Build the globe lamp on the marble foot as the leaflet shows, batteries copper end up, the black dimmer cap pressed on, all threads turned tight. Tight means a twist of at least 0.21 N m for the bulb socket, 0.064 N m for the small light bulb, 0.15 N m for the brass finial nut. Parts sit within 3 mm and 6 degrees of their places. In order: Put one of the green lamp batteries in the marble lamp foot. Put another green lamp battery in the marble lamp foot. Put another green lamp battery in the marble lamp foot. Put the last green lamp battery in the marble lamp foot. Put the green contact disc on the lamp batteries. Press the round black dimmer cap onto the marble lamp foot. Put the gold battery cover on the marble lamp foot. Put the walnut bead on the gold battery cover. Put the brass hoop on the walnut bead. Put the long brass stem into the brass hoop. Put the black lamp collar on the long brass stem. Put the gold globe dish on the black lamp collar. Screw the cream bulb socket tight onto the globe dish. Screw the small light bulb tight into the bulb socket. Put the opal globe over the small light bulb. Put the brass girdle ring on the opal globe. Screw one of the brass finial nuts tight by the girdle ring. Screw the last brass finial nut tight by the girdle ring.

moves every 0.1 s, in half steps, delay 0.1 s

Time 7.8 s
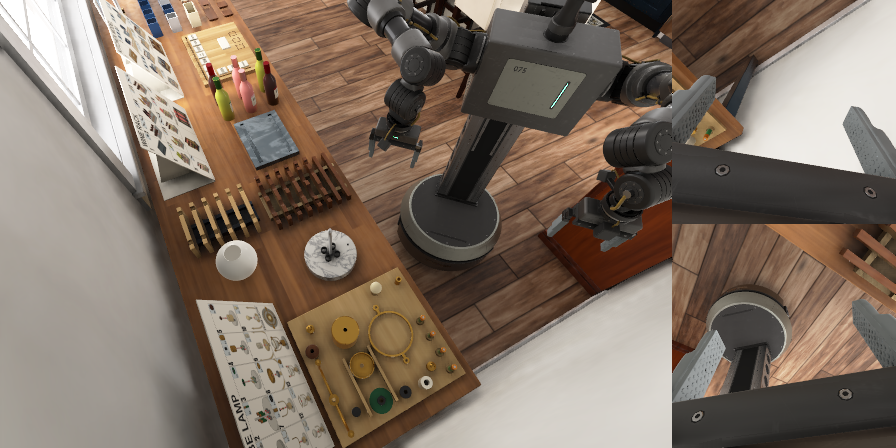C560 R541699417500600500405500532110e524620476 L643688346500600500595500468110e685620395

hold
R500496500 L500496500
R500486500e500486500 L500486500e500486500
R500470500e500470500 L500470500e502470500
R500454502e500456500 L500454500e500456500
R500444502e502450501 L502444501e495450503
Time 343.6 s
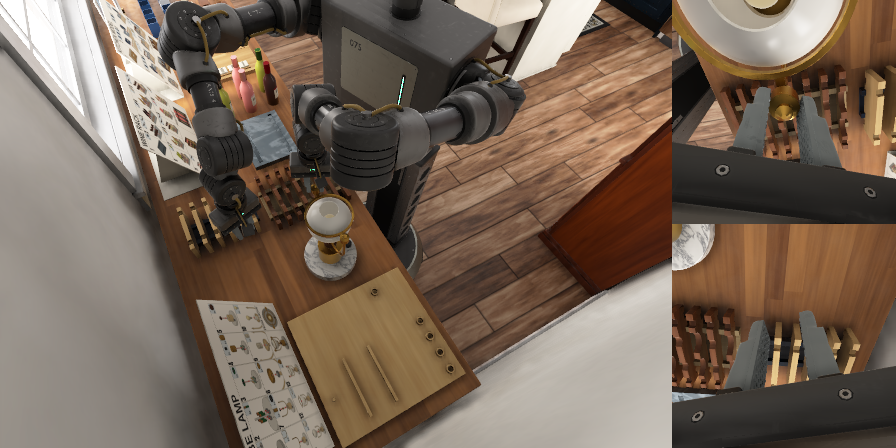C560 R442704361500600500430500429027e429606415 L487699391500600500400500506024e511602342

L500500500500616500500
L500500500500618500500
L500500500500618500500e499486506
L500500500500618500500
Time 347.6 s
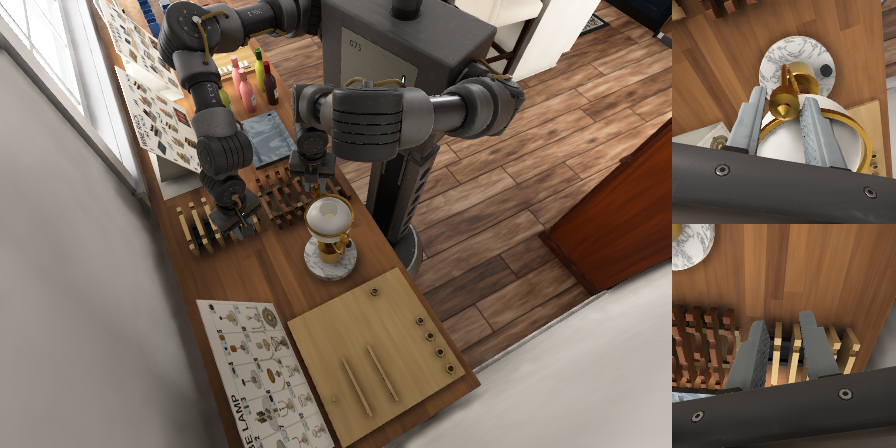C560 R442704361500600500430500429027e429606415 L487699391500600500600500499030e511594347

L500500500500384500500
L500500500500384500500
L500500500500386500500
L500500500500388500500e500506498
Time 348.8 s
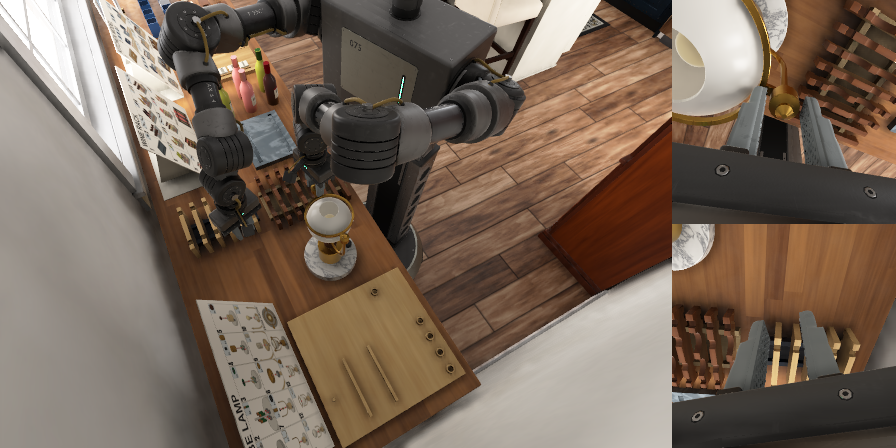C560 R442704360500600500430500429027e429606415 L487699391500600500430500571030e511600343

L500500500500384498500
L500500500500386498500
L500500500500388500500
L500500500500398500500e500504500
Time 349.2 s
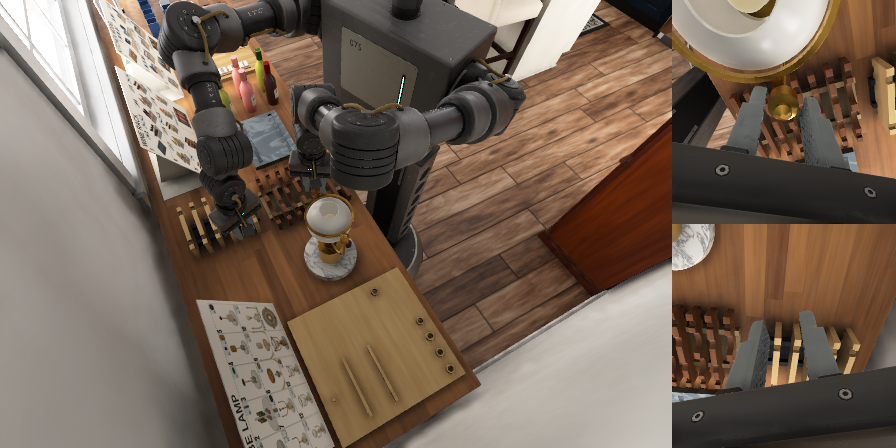C560 R442704360500600500430500429027e429606415 L487699391501600500400501500030e511602342

L502500501500418500500
L502500501500446500500
L500498502500476500500
hold
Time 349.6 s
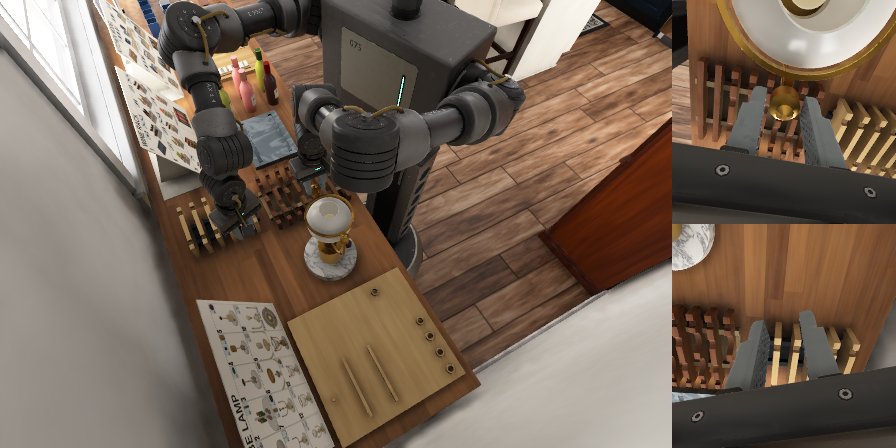C560 R442704360500600500430500429027e429606415 L487699391500600500412500452030e511603342

hold
L500500500500500500470
hold
hold
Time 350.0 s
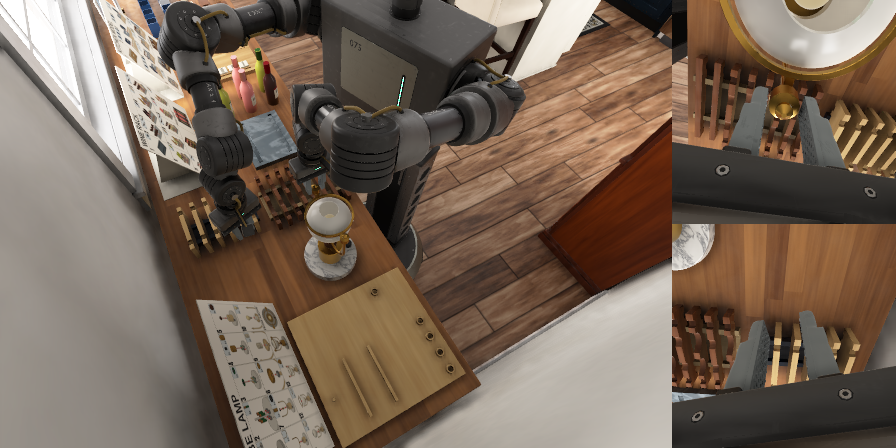C560 R442704360500600500430500429027e429606415 L487699391500600500413500451025e511603342

hold
L500500500500512500500
L500500500500532500500
L500500500500560500500
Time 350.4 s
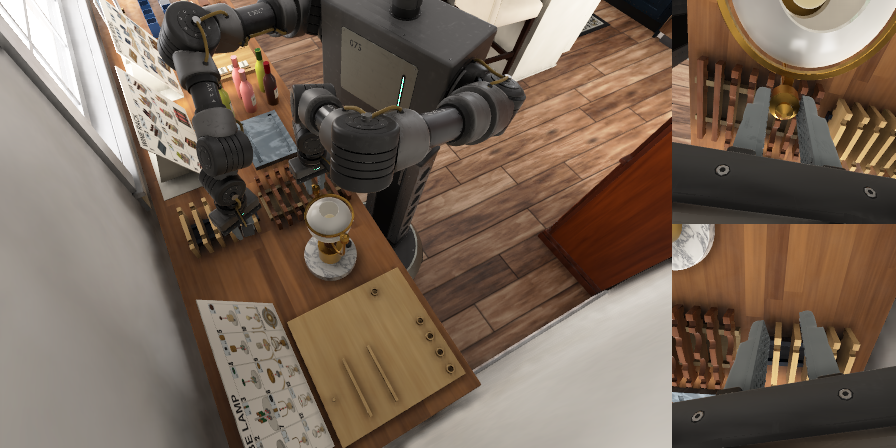C560 R442704360500600500430500429027e429606415 L487699391500600500410500456024e511603342

L500500500500588500500
L500500500500606500500
L500500500500612500500e499488506
L500500500500614500500
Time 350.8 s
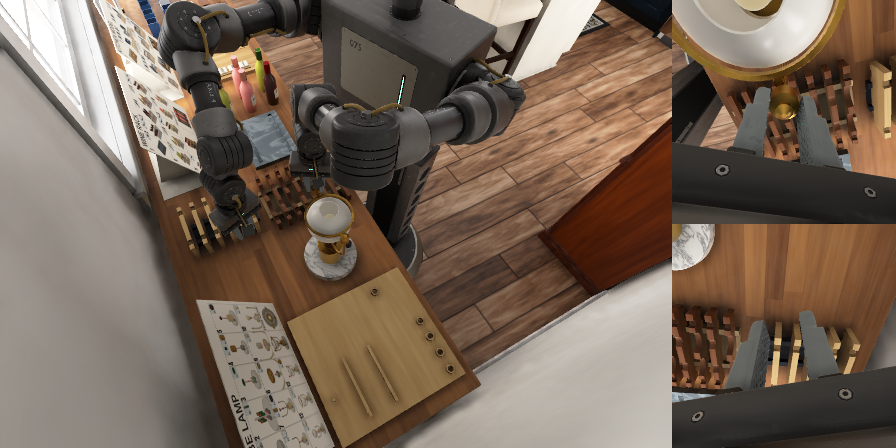C560 R442704360500600500430500429027e429606415 L487699391500600500401500515024e511602342

L500500500500612500500
L500500500500614500500
L500500500500614500500e501486506
L500500500500614500500
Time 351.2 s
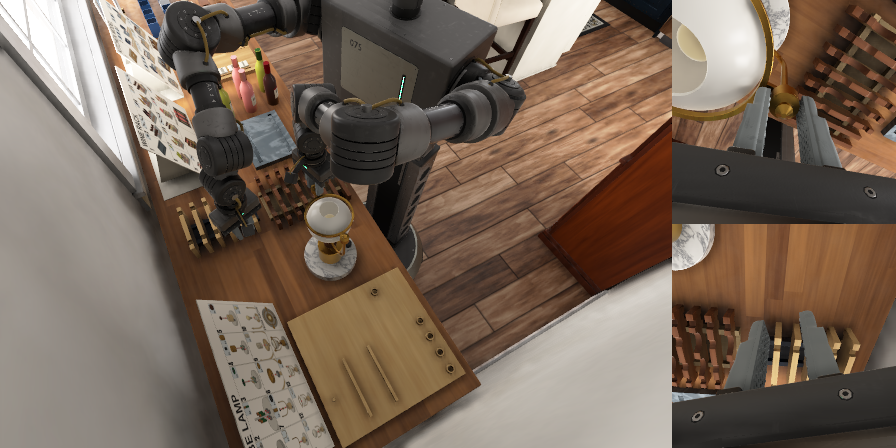C560 R442704360500600500430500429027e429606415 L487699391501600500440500580024e511600343

L500500500500614502500
L498500500502614501500e503488503
L498500500502614500500
L498500500500602500500
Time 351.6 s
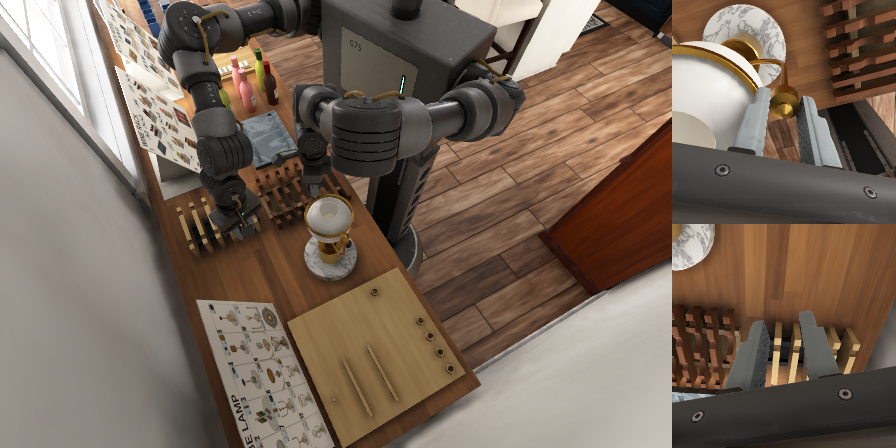C560 R442704360500600500430500429027e429606415 L487699391500600500514500599024e511598344

L498500500500580500500
L498500500500558500500
L500500502500540500500
L500500502500538500500
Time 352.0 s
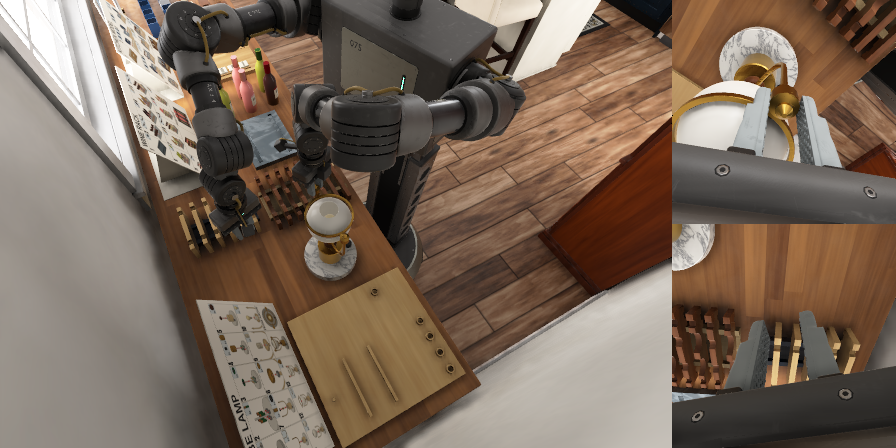C560 R442704360500600500430500429027e429606415 L487699391501600500561500579024e511597345

L499500502502544500500
L500500502502550500500
L500500502500552502500e501492504
L500500502500556502500
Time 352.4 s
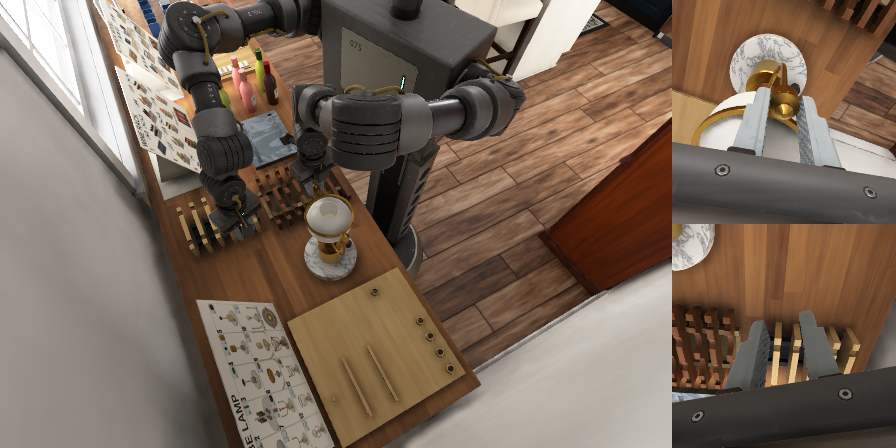C560 R442704360500600500430500429027e429606415 L487699391501600500582500557024e511596346

L500500502500556500500
L500500500500548500500
L500500500500534500500
L500500500500524500500
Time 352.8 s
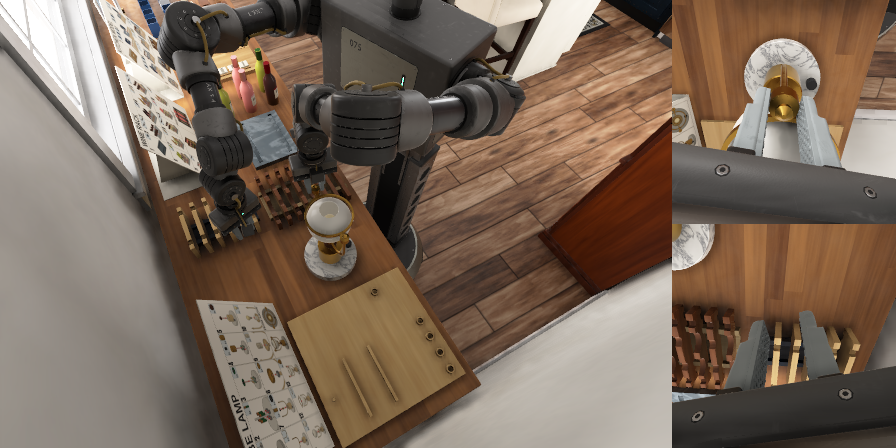C560 R442704361500600500430500429027e429606415 L487699391500600500596500529024e511595346

L500500500500518500500
L500500500500518500500
L500500500500518500500
L500500500500520500500
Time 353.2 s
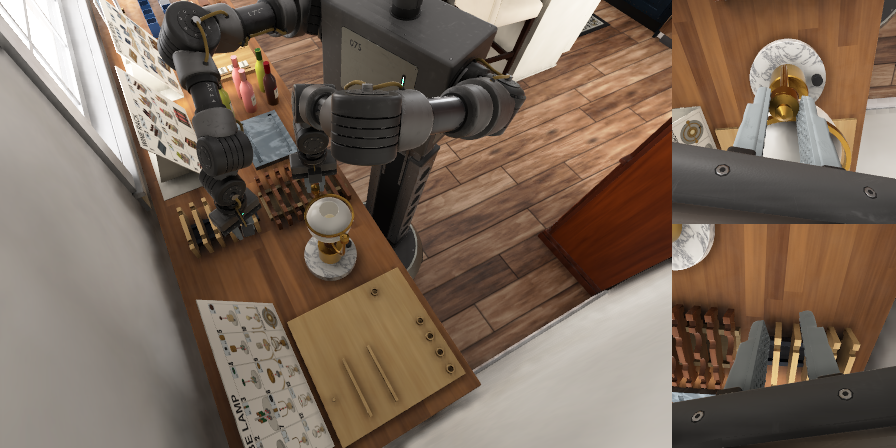C560 R442704360500600500430500429027e429606415 L487699391500600500599500513024e511595347

L500500500500500500500
hold
hold
hold
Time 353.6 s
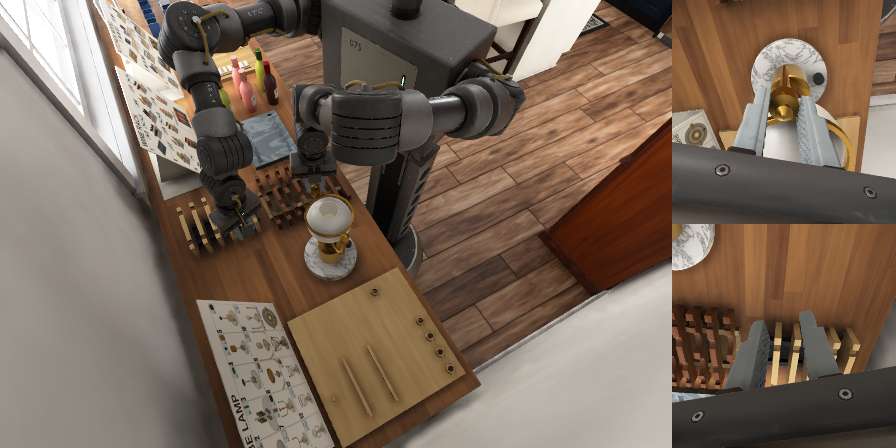C560 R442704360500600500430500429027e429606415 L487699391500600500599500511024e511595346

hold
L500500500500498500510
L500500500500498500506
hold
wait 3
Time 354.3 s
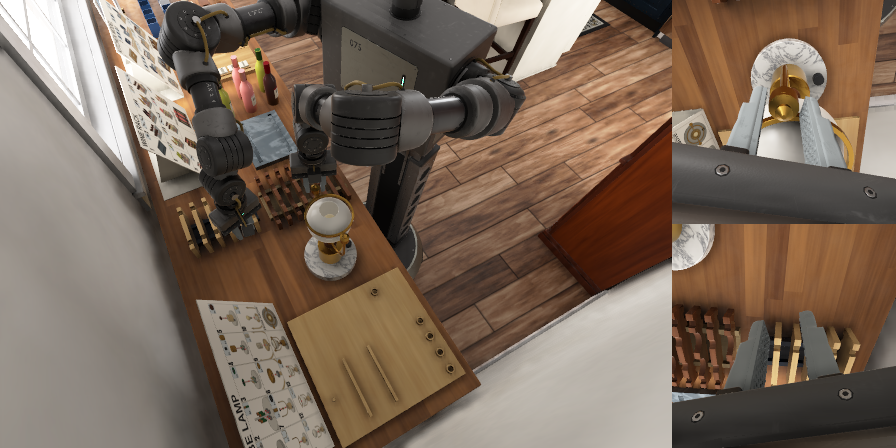C560 R442704360500600500430500429027e429606415 L487699391500600500599500512030e511595346

hold
L500492502500498500500
L500480502500496500500
L499466506500488500500
L499458513500480500500
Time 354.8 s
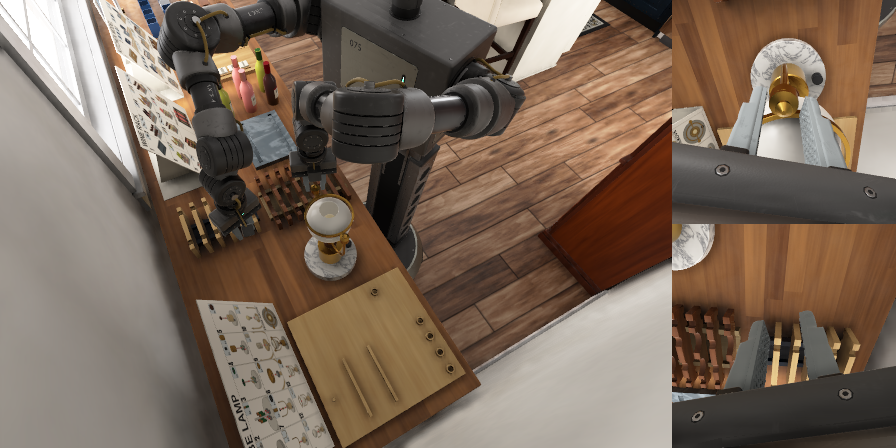C560 R442704360500600500430500429027e429606415 L487697391500600500599500514030e511594347

L498450517500470500500
L498442519500466500500
L499438521500464500500
L499438521500462500500
